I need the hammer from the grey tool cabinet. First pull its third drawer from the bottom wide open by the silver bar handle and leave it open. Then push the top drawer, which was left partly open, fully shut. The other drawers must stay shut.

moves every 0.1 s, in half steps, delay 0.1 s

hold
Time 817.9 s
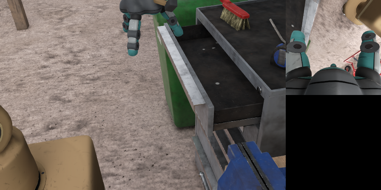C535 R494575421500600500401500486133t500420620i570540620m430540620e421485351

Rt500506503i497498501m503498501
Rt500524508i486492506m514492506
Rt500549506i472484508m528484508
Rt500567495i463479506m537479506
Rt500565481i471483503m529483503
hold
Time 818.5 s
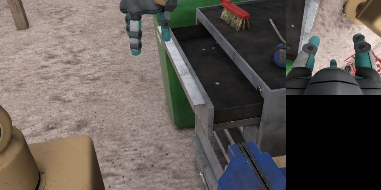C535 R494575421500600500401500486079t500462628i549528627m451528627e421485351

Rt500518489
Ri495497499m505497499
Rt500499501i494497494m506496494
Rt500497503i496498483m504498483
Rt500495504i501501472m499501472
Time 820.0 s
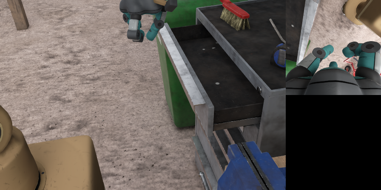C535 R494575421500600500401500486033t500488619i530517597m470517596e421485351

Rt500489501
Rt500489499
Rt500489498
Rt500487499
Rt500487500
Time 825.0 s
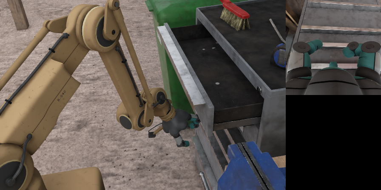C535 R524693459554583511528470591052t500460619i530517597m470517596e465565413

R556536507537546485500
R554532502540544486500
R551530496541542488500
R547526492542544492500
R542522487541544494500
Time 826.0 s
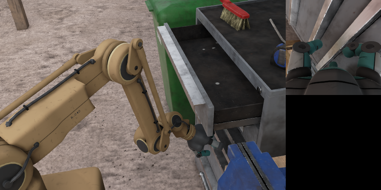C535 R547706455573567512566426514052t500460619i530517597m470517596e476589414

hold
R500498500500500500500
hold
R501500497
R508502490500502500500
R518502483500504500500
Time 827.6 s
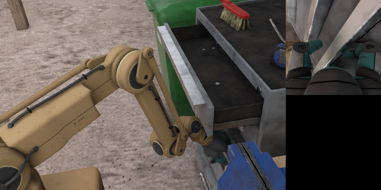C535 R559709448568573510572431510051t500460619i529517595m471517594e484591408

R515512500
hold
R514512502
hold
R513514500
R509522500
R504528498
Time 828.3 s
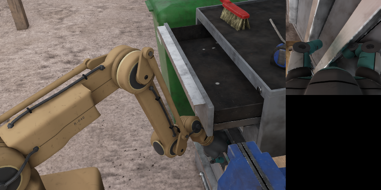C535 R559710448567573510573432510051t500460619i529517594m471517594e484591407

R504530498
hold
hold
Rt500512502
R503528501t500511503
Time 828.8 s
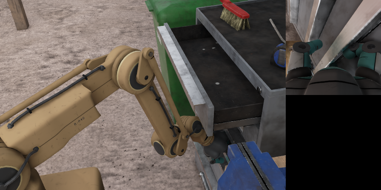C535 R559710448566574510573433511052t500460619i530518593m471517592e484591407

R504528500t500511503
Rt500511501
Rt500511500
Rt500514497
hold
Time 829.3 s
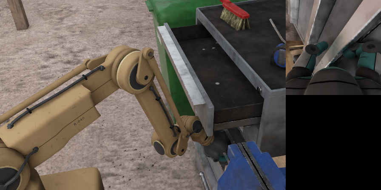C535 R559710448566574510574433511041t500476623i530518593m471517592e484591407

R503528501
Rt500510495
Rt500515492
Rt500520489
hold
Rt500521487
R500528500t500525483
R497528499
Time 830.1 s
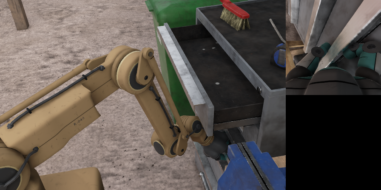C535 R559710448566574510574433511038t500482623i531518593m470517592e484591407

R496528500
R493526499
R493526499
R493526499
R493526499
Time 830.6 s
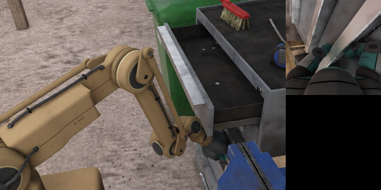C535 R558710447566575509574433511039t500485621i533519593m468518592e484591408

R491526500
R488526499
R488526499
R488526499
R487526500
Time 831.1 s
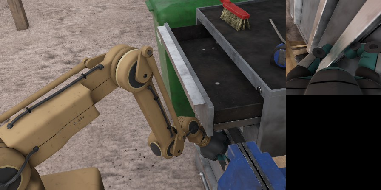C535 R556710447566575509574433511039t500486621i533519593m468518592e483590408

R484526499
R484524499500500504500
R474518496500500509500
R463512495499500512500
R455510494499500512500
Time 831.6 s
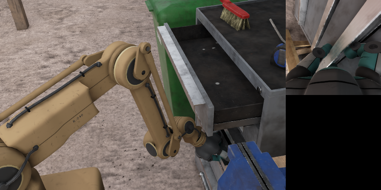C535 R550710446564577509576436511039t500485621i533519593m468518592e482588409

R458510495500500513500
R472506497
R488500499
Rt500502498
Rt500503496
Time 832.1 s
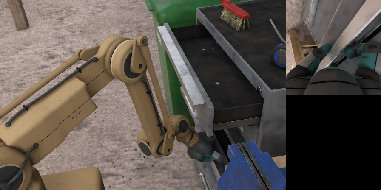C535 R544710445559580509579440511039t500484622i532519594m468518594e480585410

Rt500502497
Rt500506494
Rt500498498
Rt500489500
Rt500489499
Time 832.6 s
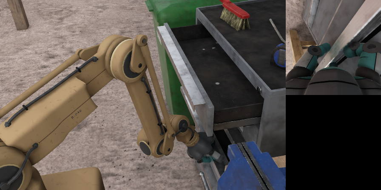C535 R543710445559580509580440511041t500480620i532518596m469518595e480584410

R500504500t500489498i499499501
Rt500489497
Rt500485499
Rt500487501i500499501m500499501
hold
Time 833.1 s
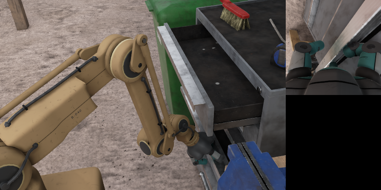C535 R543709445559581509580441511052t500462618i531518596m469518596e480584410

hold
hold
R496504524500502504500
R492504550499502507500
R488504574498500510500
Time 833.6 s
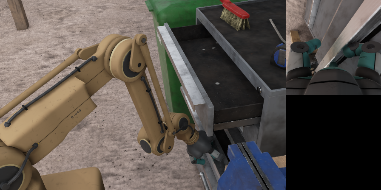C535 R543709448557582508581442511056t500456620i531518596m469518596e479584410

R485504586499498512500
R484504593498498510500
R483504596498500510500
R482504594500500509500
R483504592500500509500
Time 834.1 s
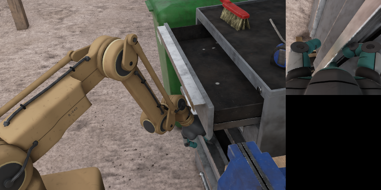C535 R539709471550586507586450511056t500456620i530517596m469518597e473587417

R486504575
R488506556499498503500
R495510531
R495514513
R486516504500500504500
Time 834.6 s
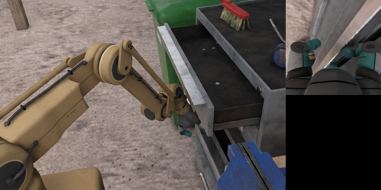C535 R537709485548588507587452512056t500456620i530517595m468518597e469593421

R475516503
R457516498499498507500
R443516495499498512500
R424516493498500514500
R415514493498500514500
